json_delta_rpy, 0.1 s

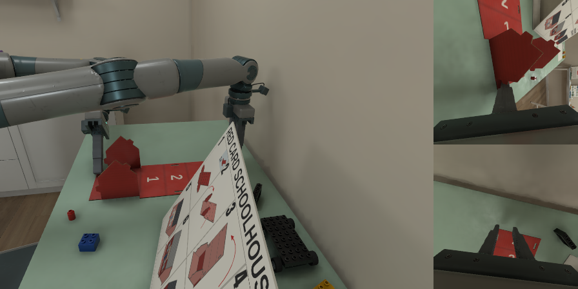R 825 -277 905, -1 0 -100, -13 -99 0, 38. L 414 -180 867, -15 -70 -70, -15 -68 72, 0. Camera 425 -926 1317, 41 79 -46, 90 -43 5

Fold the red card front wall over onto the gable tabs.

{"right": {"position": {"x": 0.0, "y": 0.1, "z": 0.0}}, "left": {"position": {"x": 0.0, "y": 0.1, "z": 0.0}}}
